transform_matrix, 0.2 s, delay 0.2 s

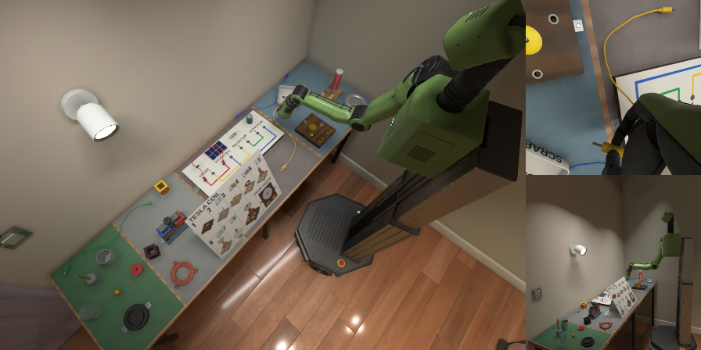R 575 -275 126, 54 -63 -56, -1 66 -75, 0, tips 18 35 106, 19 55 108, 6 45 63, -10 43 56. Base. Camera 271 614 1238, 18 -40 -90, -90 -44 1
matrix: -0.842 -0.011 0.539 0.575 -0.410 0.662 -0.627 -0.275 -0.350 -0.750 -0.561 0.126; gripper: 0.000; thumb: 0.018 0.035 0.106; index: 0.019 0.055 0.108; middle: 0.006 0.045 0.063; ring: -0.010 0.043 0.056
base: 0.000 0.000 0.000

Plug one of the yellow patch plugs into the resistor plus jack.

matrix: -0.843 -0.013 0.538 0.578 -0.411 0.661 -0.628 -0.273 -0.347 -0.751 -0.562 0.125; thumb: 0.019 0.045 0.101; index: 0.020 0.046 0.103
base: 0.030 0.003 0.180
